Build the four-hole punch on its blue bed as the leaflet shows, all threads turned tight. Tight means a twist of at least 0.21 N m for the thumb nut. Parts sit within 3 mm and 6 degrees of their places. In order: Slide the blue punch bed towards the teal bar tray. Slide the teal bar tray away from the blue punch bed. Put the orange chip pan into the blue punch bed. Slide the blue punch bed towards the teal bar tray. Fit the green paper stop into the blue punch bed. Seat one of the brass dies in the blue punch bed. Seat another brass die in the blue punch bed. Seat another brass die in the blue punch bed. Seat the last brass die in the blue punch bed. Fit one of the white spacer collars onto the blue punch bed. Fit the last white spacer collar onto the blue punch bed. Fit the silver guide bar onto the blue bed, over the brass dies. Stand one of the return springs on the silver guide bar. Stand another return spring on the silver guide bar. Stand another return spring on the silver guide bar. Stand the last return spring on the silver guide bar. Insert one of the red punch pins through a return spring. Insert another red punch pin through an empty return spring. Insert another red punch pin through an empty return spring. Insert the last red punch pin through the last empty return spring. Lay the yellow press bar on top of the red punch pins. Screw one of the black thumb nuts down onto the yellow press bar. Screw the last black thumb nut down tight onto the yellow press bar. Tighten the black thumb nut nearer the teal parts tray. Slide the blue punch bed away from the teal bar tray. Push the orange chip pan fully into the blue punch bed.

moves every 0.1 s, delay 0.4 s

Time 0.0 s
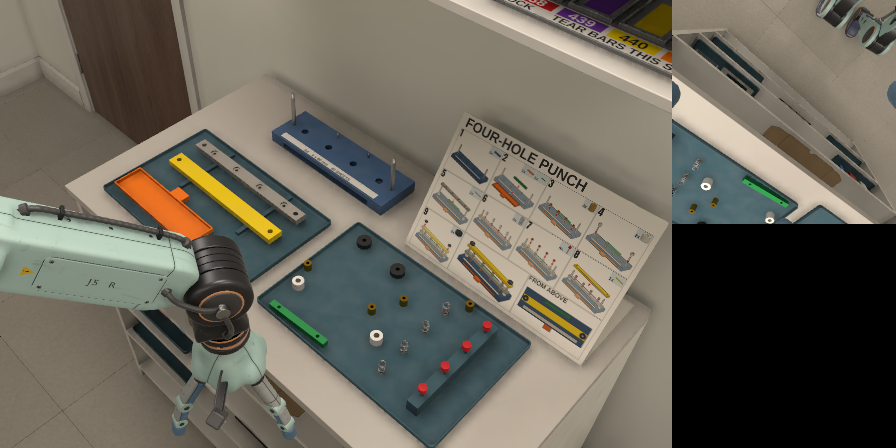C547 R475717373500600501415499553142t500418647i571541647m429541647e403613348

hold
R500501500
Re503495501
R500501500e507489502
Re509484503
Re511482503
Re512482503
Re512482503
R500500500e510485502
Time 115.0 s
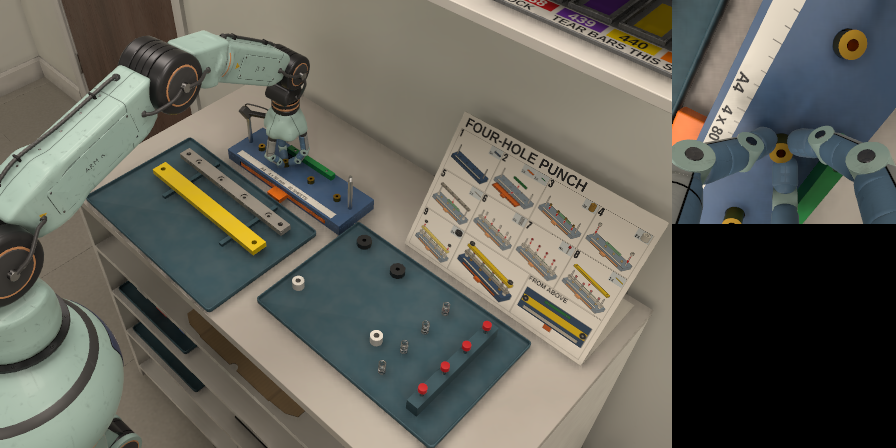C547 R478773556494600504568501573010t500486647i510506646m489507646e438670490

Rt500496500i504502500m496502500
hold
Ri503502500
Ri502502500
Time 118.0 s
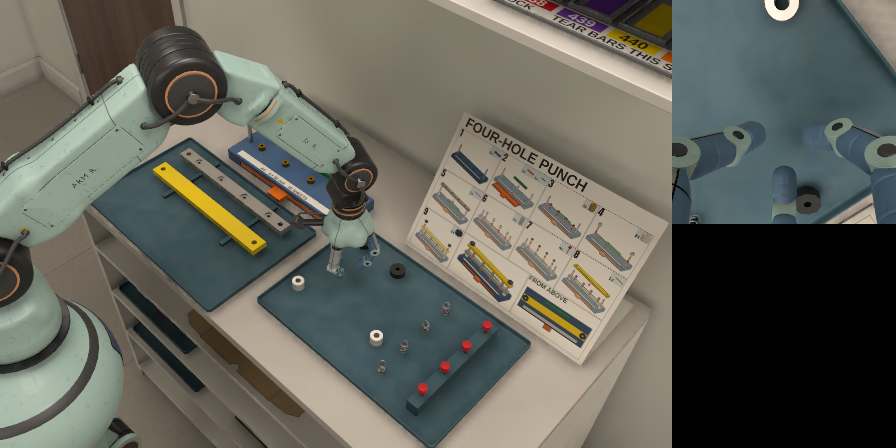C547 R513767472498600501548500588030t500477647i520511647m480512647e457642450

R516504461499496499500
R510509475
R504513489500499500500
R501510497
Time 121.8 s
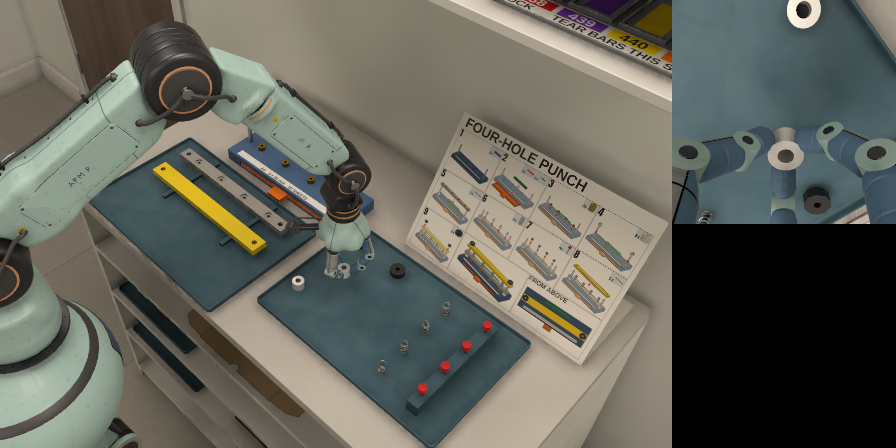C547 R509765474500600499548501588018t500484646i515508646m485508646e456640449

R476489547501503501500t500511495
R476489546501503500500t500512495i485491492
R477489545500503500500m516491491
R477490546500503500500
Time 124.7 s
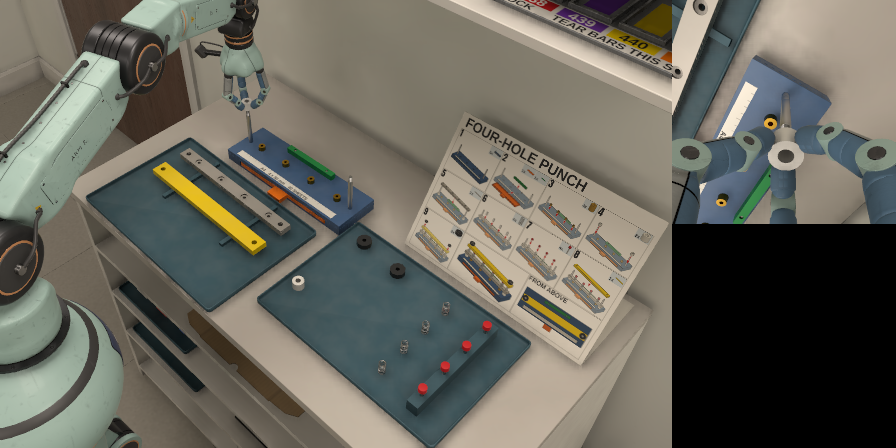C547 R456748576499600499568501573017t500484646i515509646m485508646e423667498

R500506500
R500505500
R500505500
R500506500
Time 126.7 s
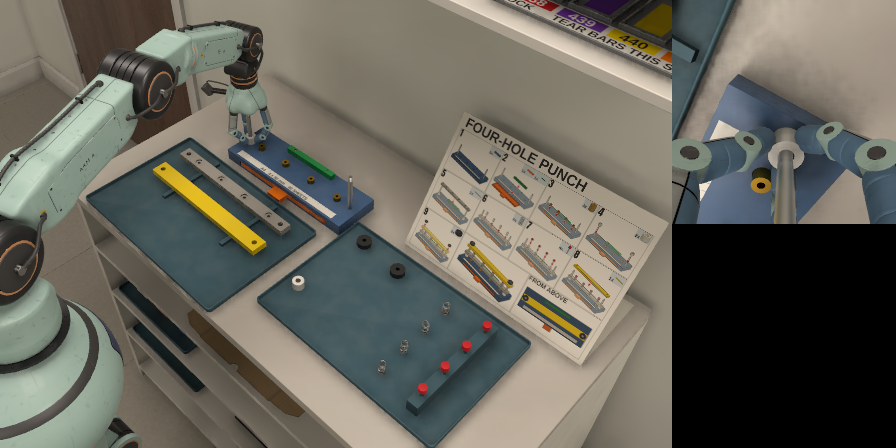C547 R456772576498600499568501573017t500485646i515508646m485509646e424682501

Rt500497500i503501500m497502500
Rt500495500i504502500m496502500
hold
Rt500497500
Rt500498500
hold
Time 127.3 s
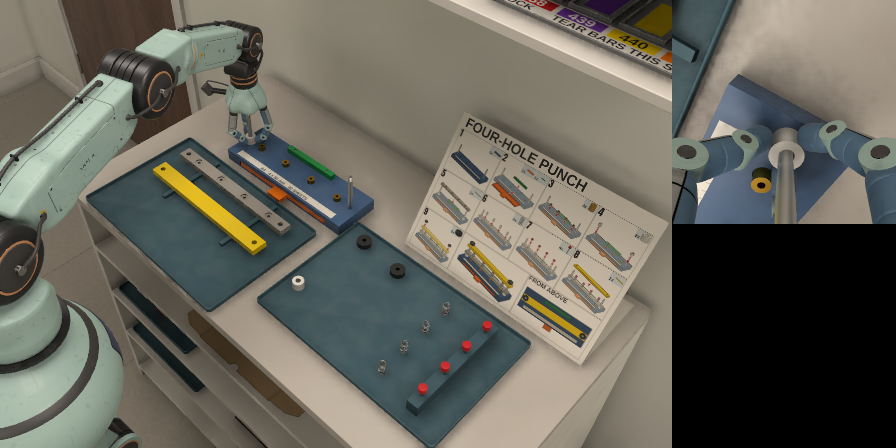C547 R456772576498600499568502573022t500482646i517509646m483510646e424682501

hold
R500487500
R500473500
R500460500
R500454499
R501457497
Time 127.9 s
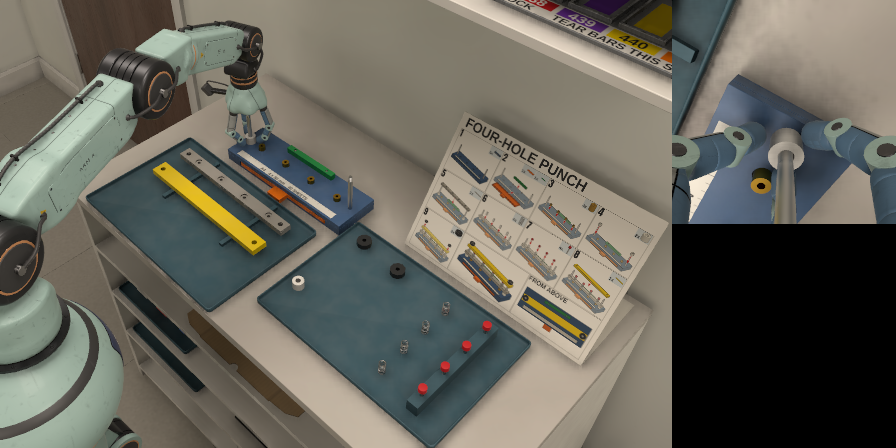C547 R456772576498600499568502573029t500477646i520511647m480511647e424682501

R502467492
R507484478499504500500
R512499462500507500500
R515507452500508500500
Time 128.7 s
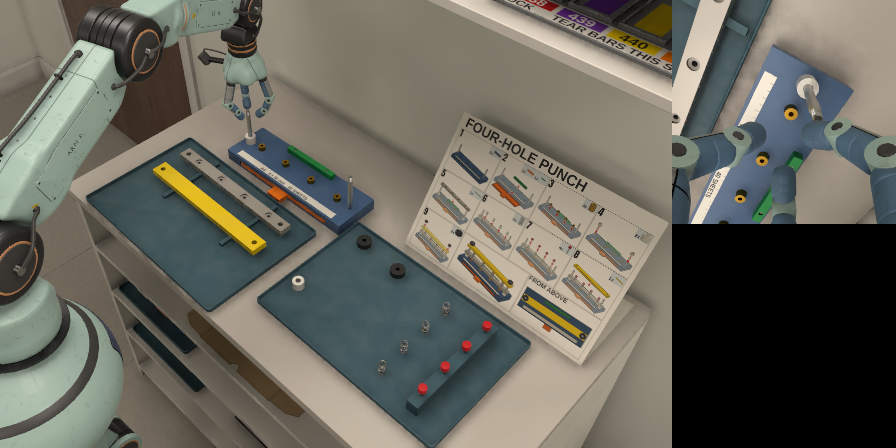C547 R460749564499600500573501568029t500477646i520511647m480511647e426651490

R516509450499507500500
R516509450499507500500
R516510448500507500500
R515511449500507500500
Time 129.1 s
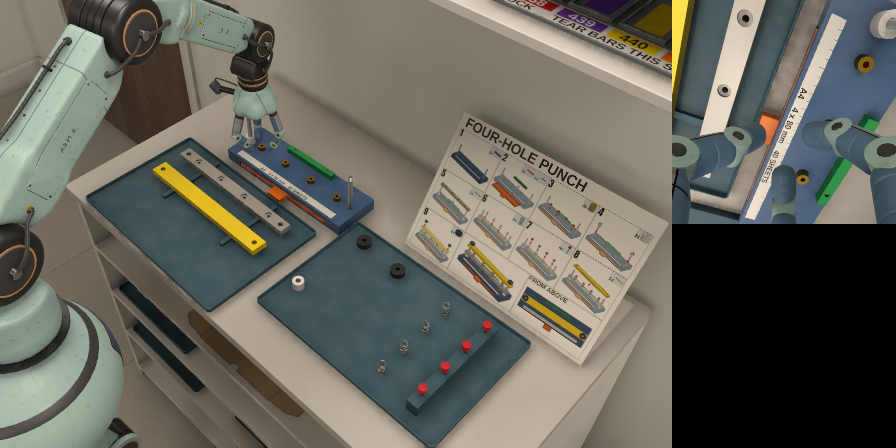C547 R466752544499600500580501559029t500477646i520511647m480511647e429641482

R515512449499507500500
R515512451499506499500
R515512450499507499500
R516511449499508500500
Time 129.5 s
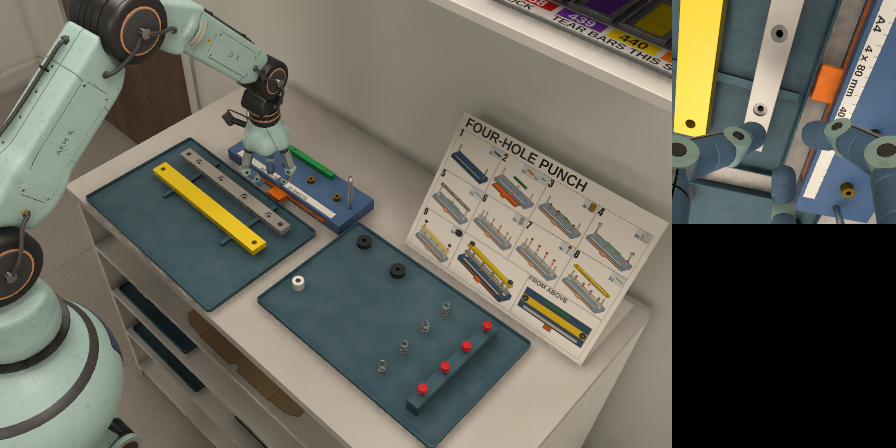C547 R473756521499600501586501551029t500477646i520511647m480511647e434634472

R516511450500508500500
R515512452500508500500
R513513457499507500500
R509516471
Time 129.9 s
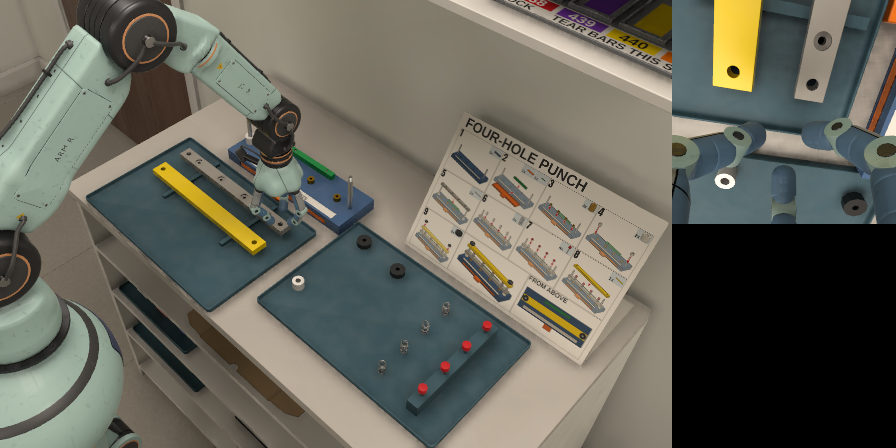C547 R481762496500600500592500540029t500477646i520511647m480511647e441631460

R504517487
R501511496
R500503499500500499500
hold
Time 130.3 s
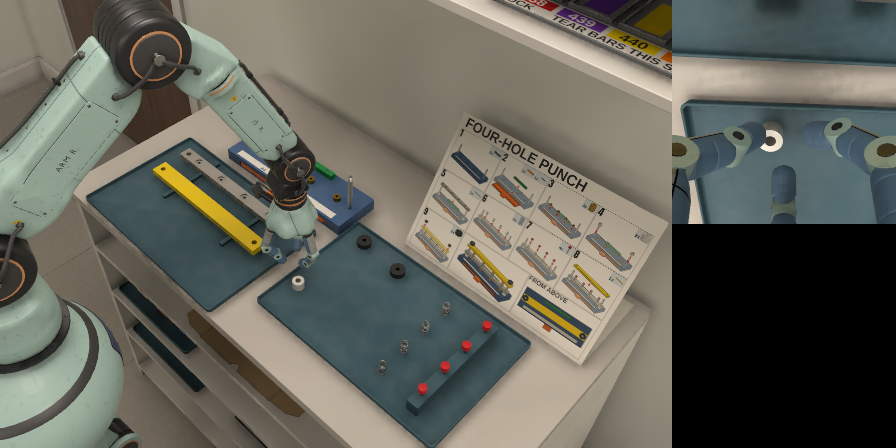C547 R488768476499600500596500529029t500477646i520511647m480511647e448633453

hold
R500508501
R501515501
R501516500
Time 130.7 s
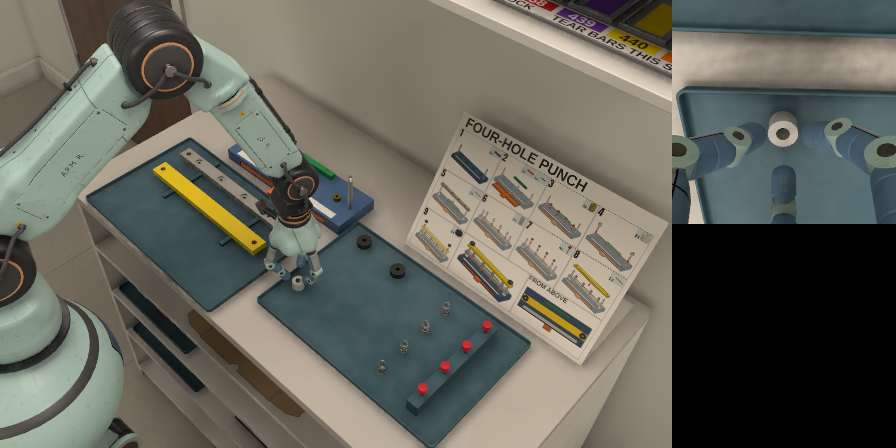C547 R488772474500600500596500529029t500477646i520511647m480511647e449634453

R500513499
R499508499
R500502500
hold
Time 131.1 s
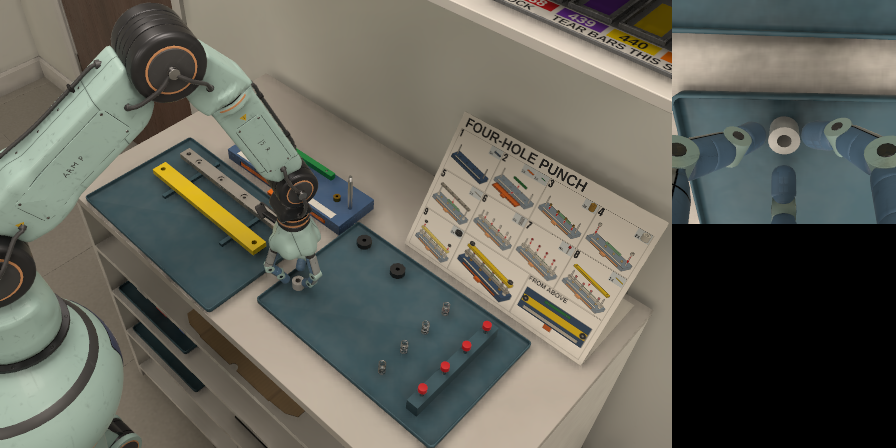C547 R488776474500600500596500529029t500477646i520511647m480511647e451638454

Rt500505500i496498500m504498500
hold
Rt500505500i496498500m504498500
Rt500505500i495498500m504498500
Rt500501500i495498500m502499500
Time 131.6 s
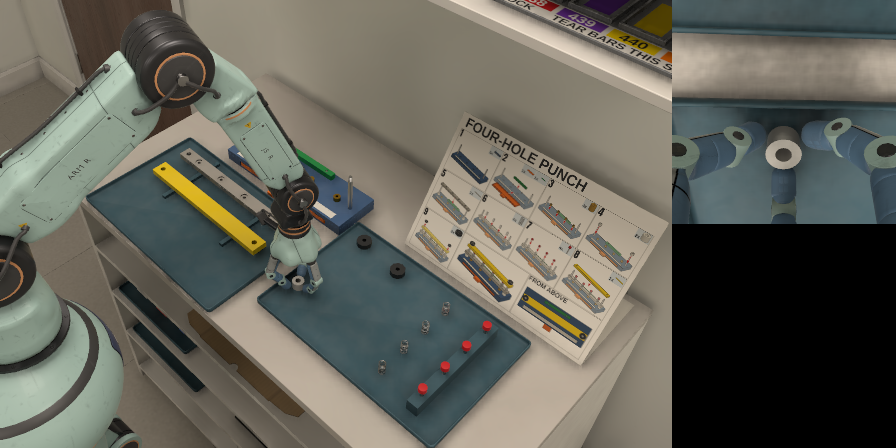C547 R488779474500600500596500529029t500478646i520511647m480511647e452639455

Rt500504498i494497497m506497497
Rt500509495i489493493m512493493
Rt500513493i484491490m517490490
Rm516491491
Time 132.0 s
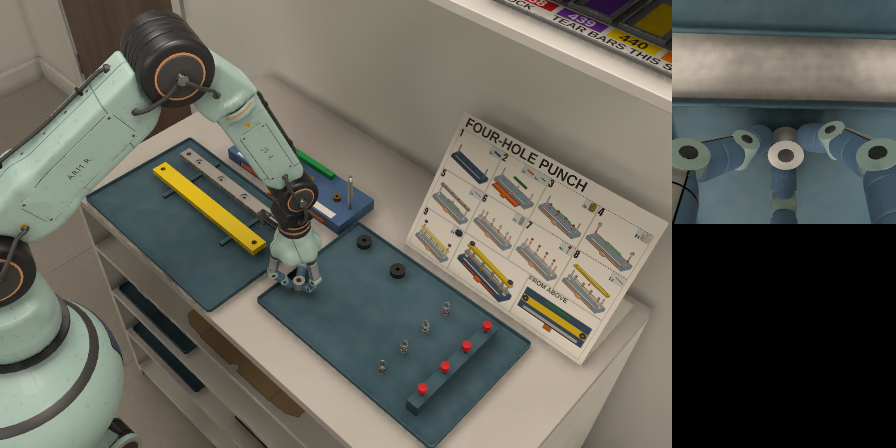C547 R488779474500600500596500529020t500483647i516509647m484509647e452639455

hold
Rt500511495
hold
hold
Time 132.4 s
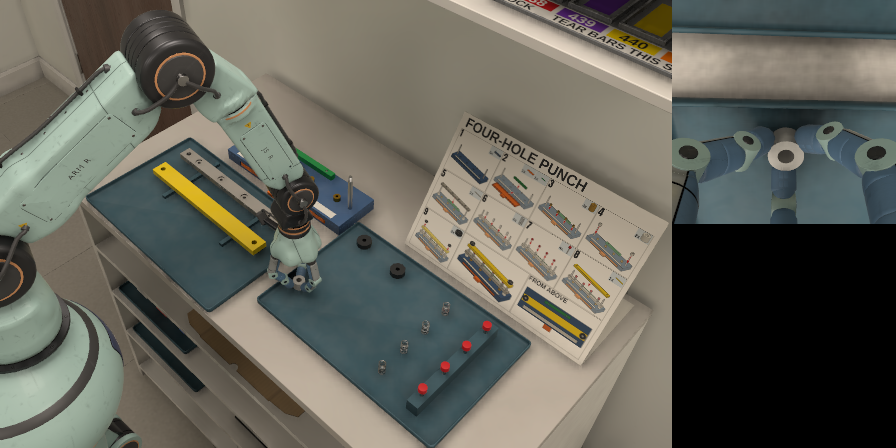C547 R488779474500600500596500529017t500484646i515509646m485508646e452639455

R501490501
R502480504
R507475515500497500500
R514474526500492500500
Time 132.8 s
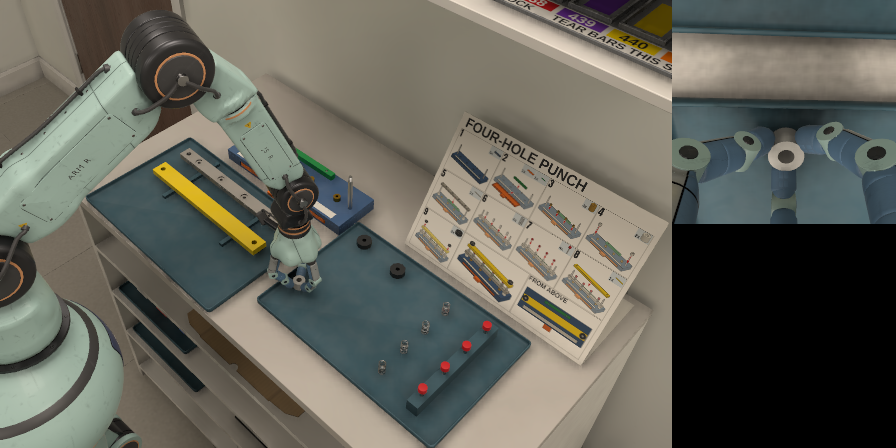C547 R488779474500600500596500529017t500484646i515509646m485508646e452639455

R519474534500490500500
R520475537500489500500
R520475536500489500500
R520475537500489500500
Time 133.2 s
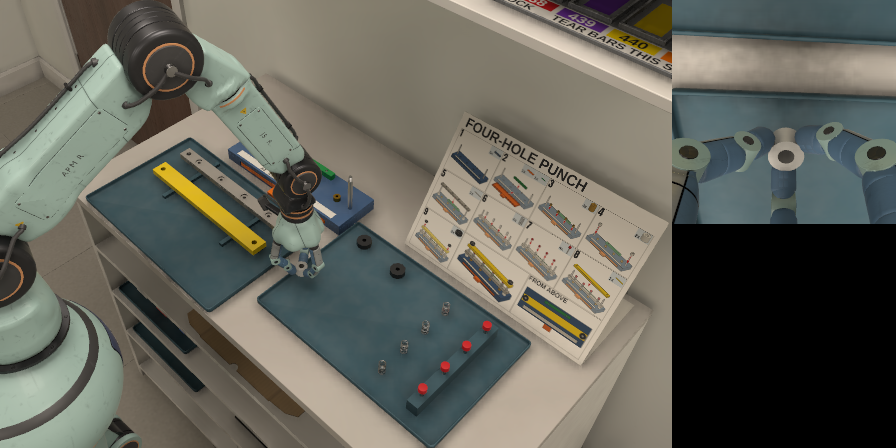C547 R491770479500600500594500533017t500484646i515509646m485508646e449635454

R520476537500490500500
R521477538500489500500
R522478539500488500500
R520479538500487500500
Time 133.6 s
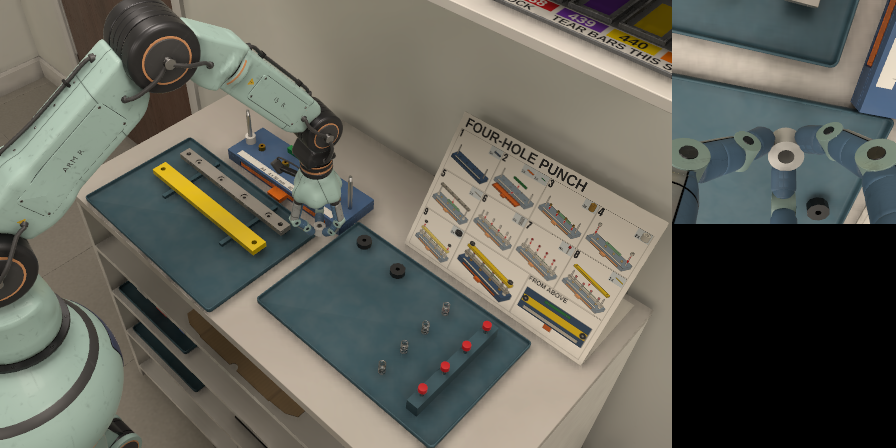C547 R499759495500600500588500548017t500484646i515509646m485508646e447636459

R519481535500487500500
R515487528500489500500
R509499517501493500500
R504510507
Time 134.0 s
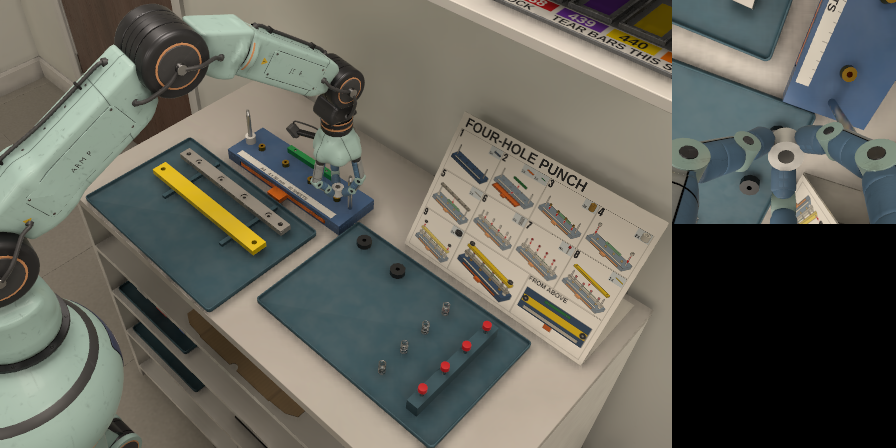C547 R508748512500600500578500563017t500484646i515509646m485508646e448642464

R502509502
Ri485490491m516492491
hold
hold
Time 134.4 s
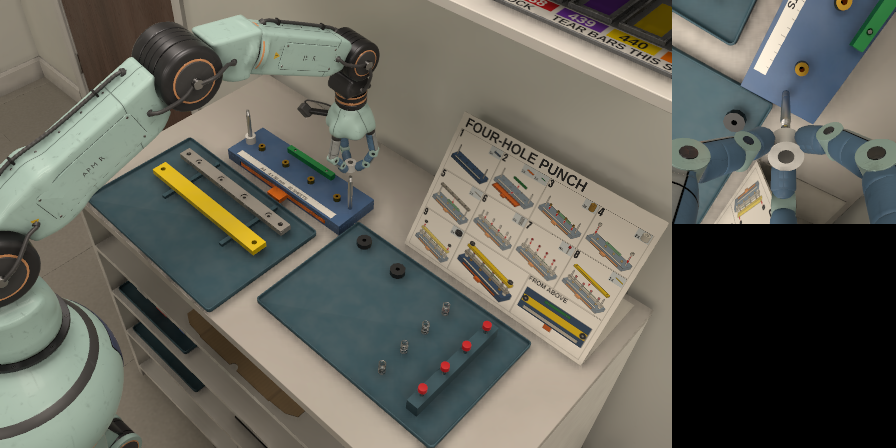C547 R514746522499600500568501573017t500484646i515509646m485508646e451653470

R500502499500500499500
R499504499
R498504499501500499500
R498504499
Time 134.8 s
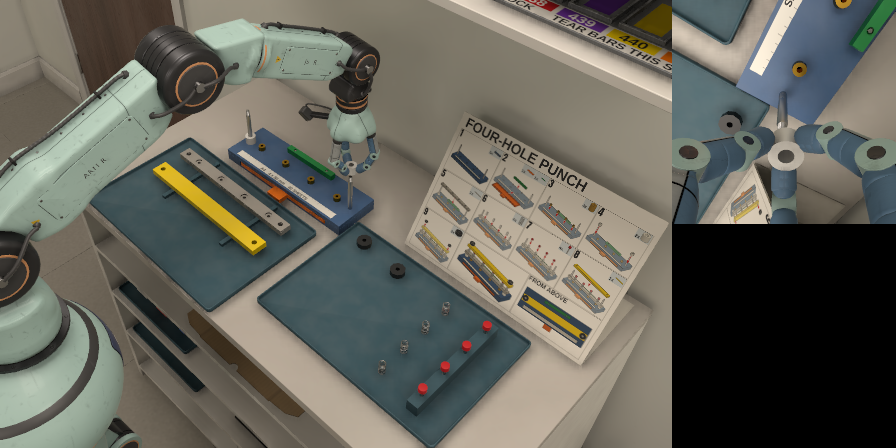C547 R514747522500600500568500573017t500484646i515508646m485509646e452654470

R499505499
R500506500
R500506500
R500506500
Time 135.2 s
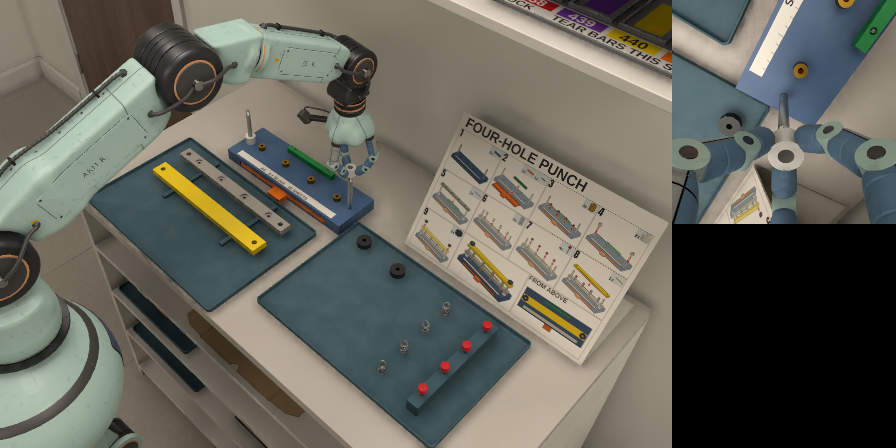C547 R513748522501600501568499573017t500484646i515508646m485509646e451653470

R500506500
R500506500
R500505500
R500505500
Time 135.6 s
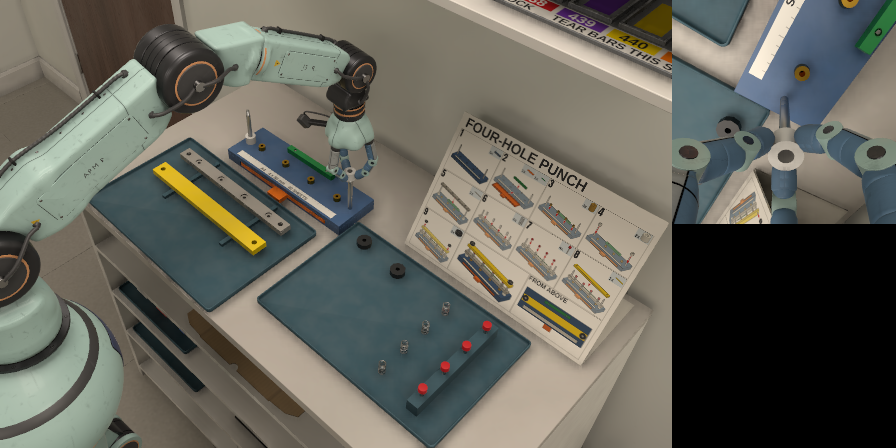C547 R513751522501600501568499573017t500484646i515508646m485509646e451653470

R500505500
hold
R500501500
Ri484492491m515492492
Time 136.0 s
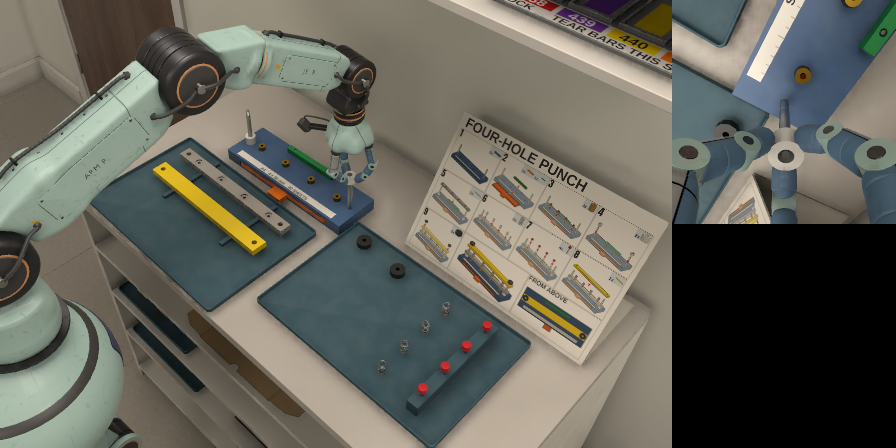C547 R513753522501600501568499573017t500484646i515508646m485509646e452655471

hold
R500504500
R500514500
R500524500
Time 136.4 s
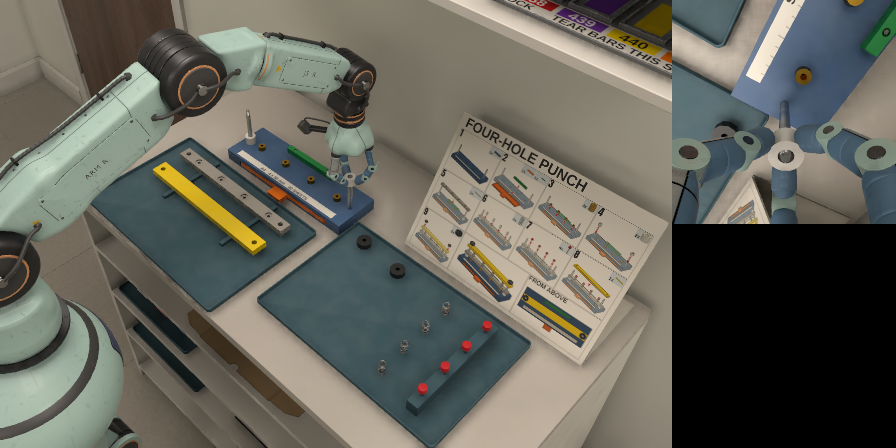C547 R513754522501600501568499573017t500484646i515508646m485509646e452655471

R500531501
R500534501
R500527501
R500518500
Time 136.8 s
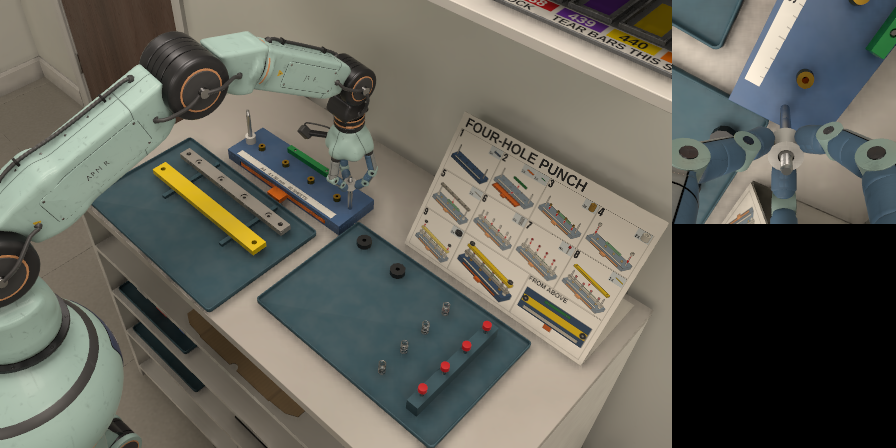C547 R513760522501600501568499573017t500484646i515508646m485509646e453659472

R500509500
hold
hold
Rt500507496i489494494m510495495
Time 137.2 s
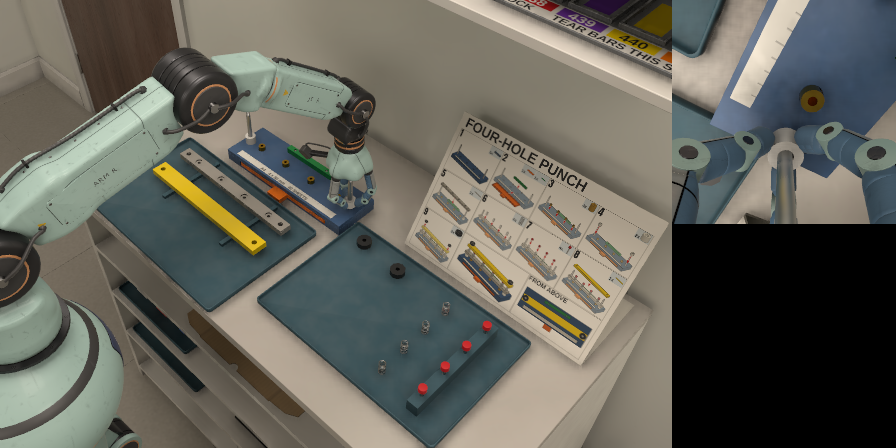C547 R513771522501600501568499573017t500484646i515508646m485508646e455665473

Rt500502499i497498499m503499499
Rt500499500i501501500m499501500
Rt500497500i503502500m497502500
Rt500496500i503502500m497502500
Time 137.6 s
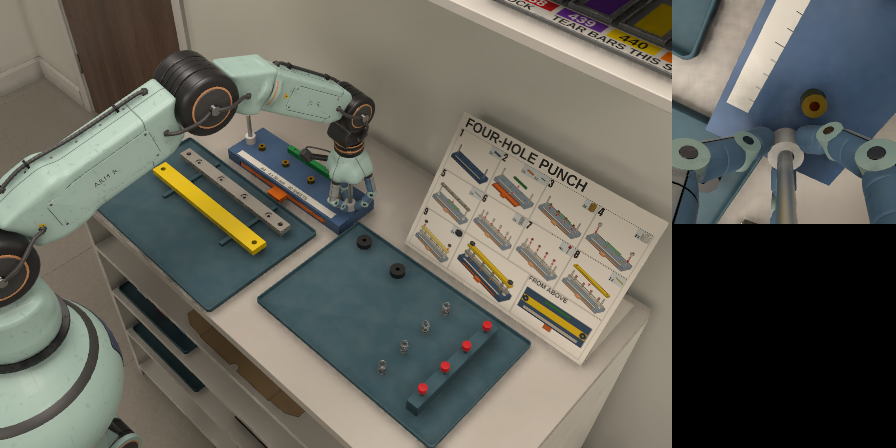C547 R514772522501600501568499573017t500484646i515508646m485508646e455666473

hold
Rt500497500i502501500
hold
Ri501501500
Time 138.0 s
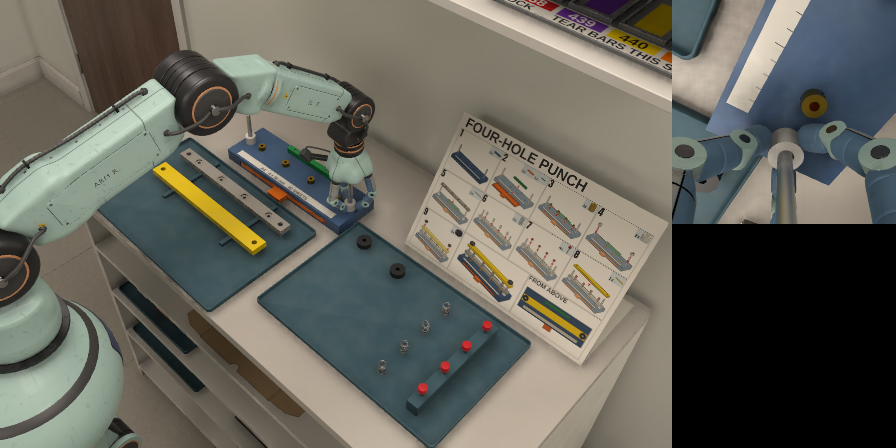C547 R513772522501600501568499573023t500481646i517510646m483510646e455666473

Rm499501500
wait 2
R500488500
R500474500
R500462500
R499455500
R498456500
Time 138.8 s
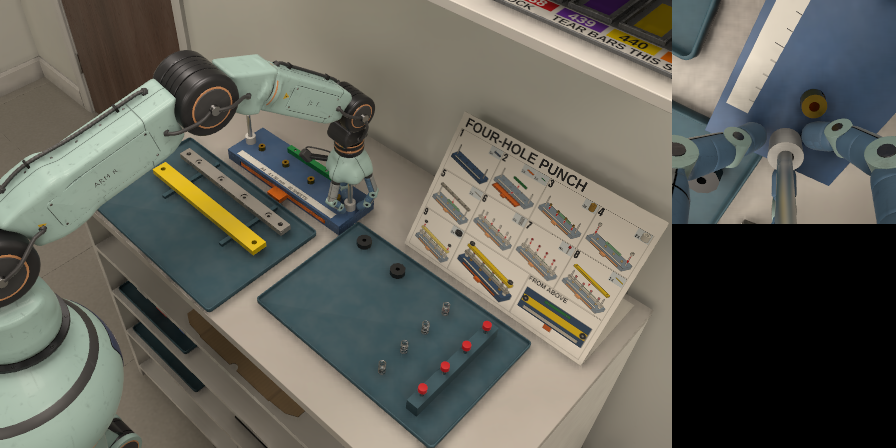C547 R513772522501600501568499573029t500478646i519511646m480512646e455665473

R494464502t500493500i506503500m495503500
R481482506t500487500i511506500m490506500
R466500511
R457509513500501500500
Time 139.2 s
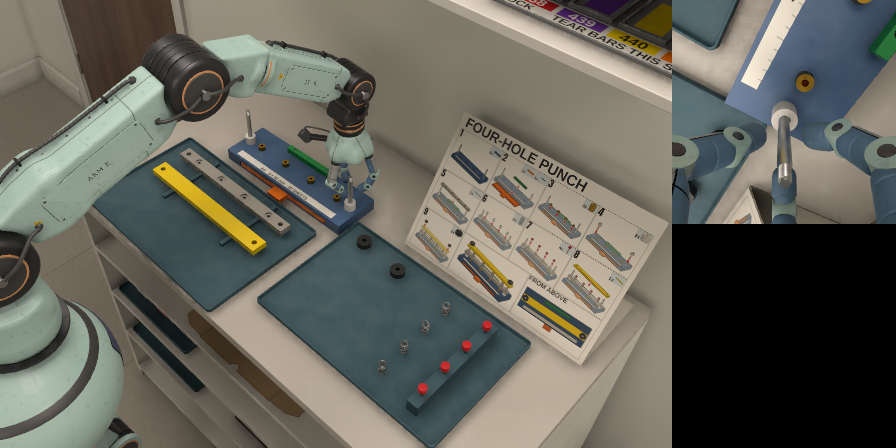C547 R513757522501600501568498573029t500478646i519511646m480512646e452657471

R453512514
R452513515499501501500
R451515515t500500501
R452517515
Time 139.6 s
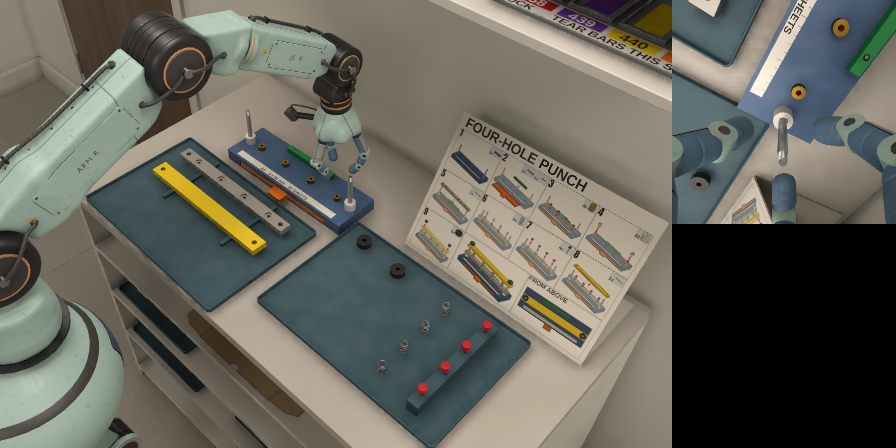C547 R505748524501600501568499573049t500467646i528516646m472516647e447647471

R454518514
R453518514
R453519515500501501500
R456519514
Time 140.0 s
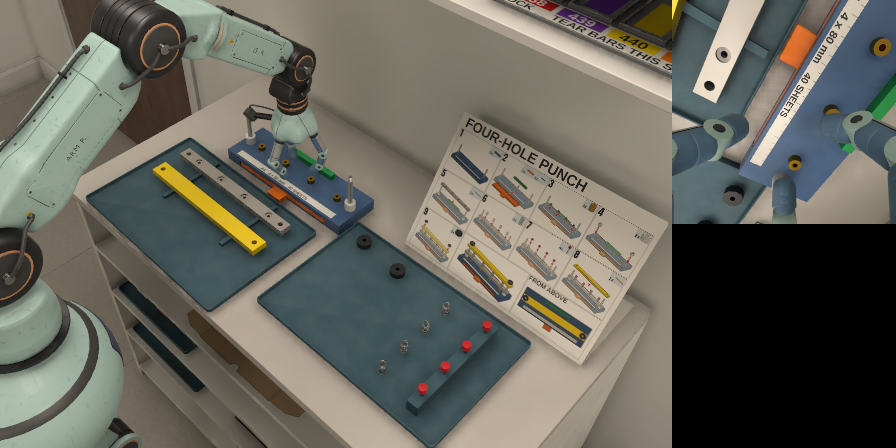C547 R483754531501600500569499572054t500465646i530517646m470518647e437642476

R460520512
R475520507
R489518503
R497511501
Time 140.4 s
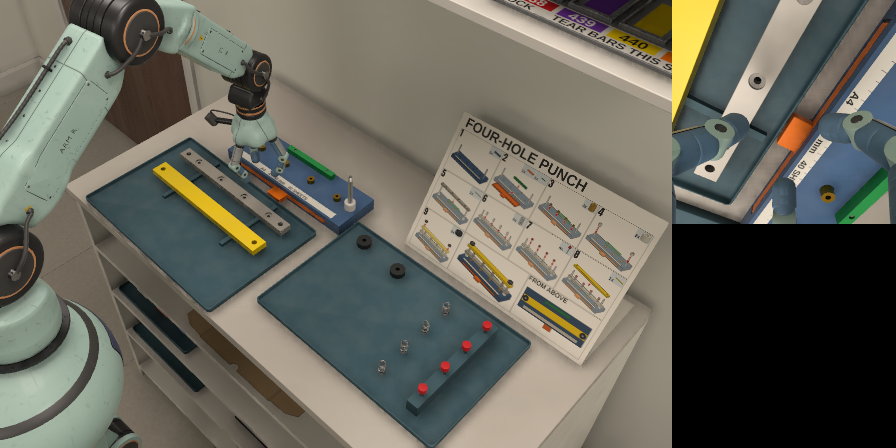C547 R463762537501600500570500572054t500465647i530517646m470518647e429641482

hold
hold
hold
R500507500
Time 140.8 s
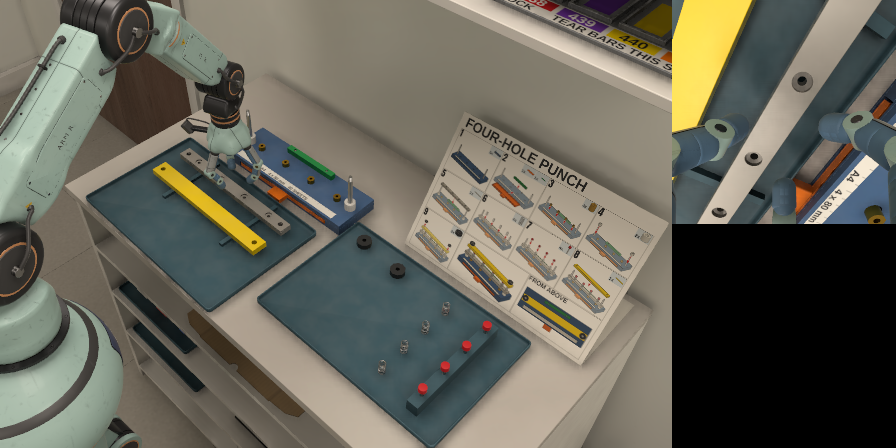C547 R451771540500600499570500571054t500465647i530517646m470518647e424645487

R500515500
R500517500
R500513500
R500507500
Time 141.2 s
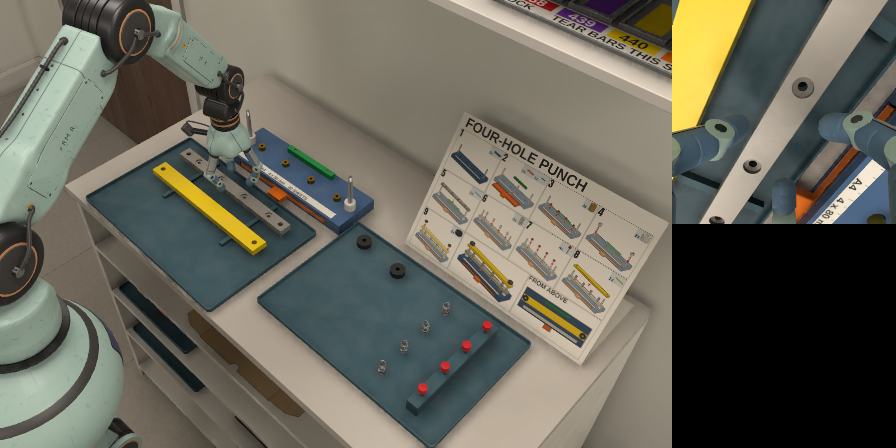C547 R451773540500600500570500571054t500465647i530517646m470518647e425646488

hold
hold
Rt500506500i496498500m504497500
hold
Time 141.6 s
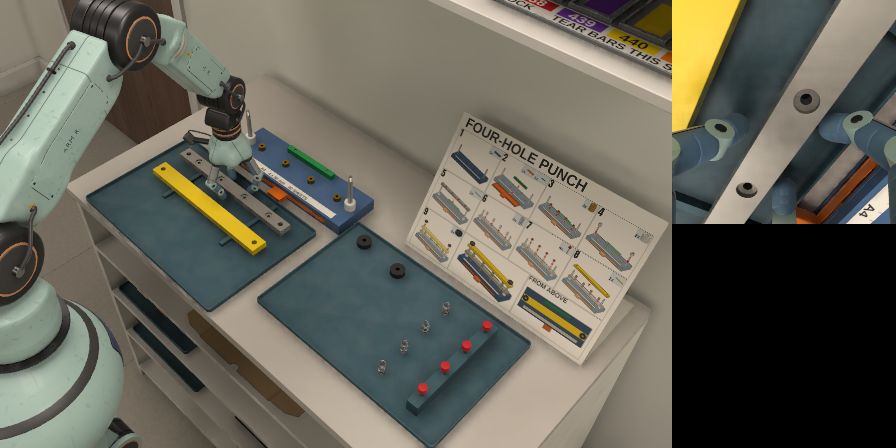C547 R451778540500600499570500571054t500465647i530517646m470518647e426650489

Rt500506500i496498500m504497500
Rt500506500i496498500m504498500
Rt500506500i496498500m504498500
R500500500t500500499i496498500m504498500
Ri496497500m499500500
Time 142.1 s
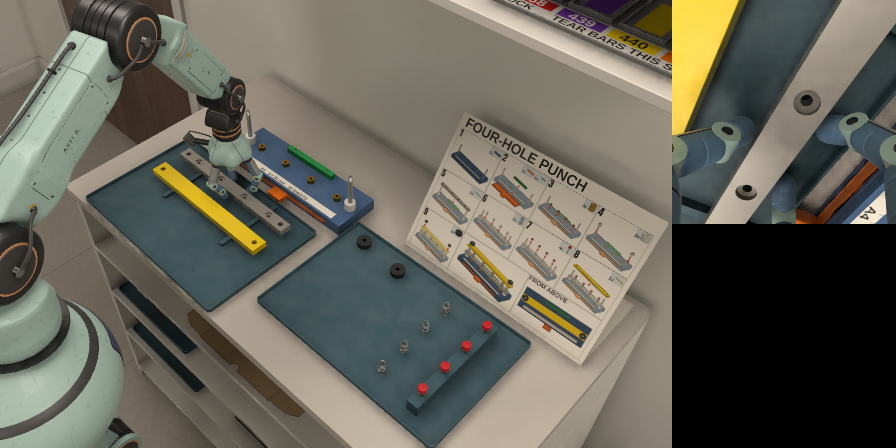C547 R451779540500600500570500571044t500471647i527516646m474515647e426650489

Ri496497500m499500500
Ri496497500
Ri495496500
Ri495496499
